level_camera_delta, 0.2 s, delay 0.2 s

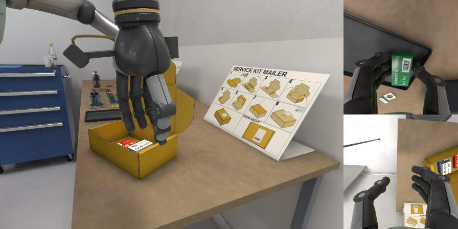R -31 111 282, 9 99 6, -52 0 86, 49, tips 0 -34 145, 23 32 146, 0 33 147, -23 33 147. L -156 287 976, 0 100 -1, 80 1 60, 38, tips 0 30 145, 23 -26 147, 0 -26 147, -23 -26 147. Base. Camera 310, 1 31 95, 100 -3 0

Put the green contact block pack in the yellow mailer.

R500500500500500500499t500500500i500499500m500500500r500500500 L500501500500500500483t500468486i500518495m500517495r500518495 B500500500
